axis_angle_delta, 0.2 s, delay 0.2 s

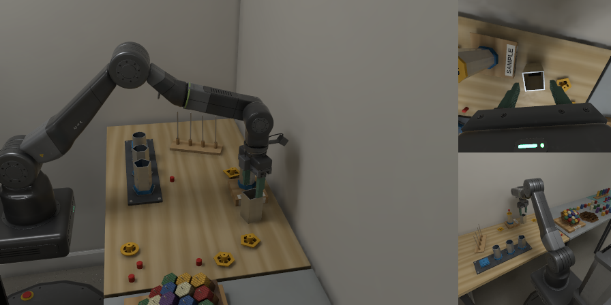R 718 -127 916, 0 0 -100, 29 -96 0, 63. Base. Camera 391 -1177 1672, 20 84 -50, 98 -21 4

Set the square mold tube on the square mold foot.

position: 0.0 0.2 -0.5; rotation: -0.39 -0.90 0.22 0.1
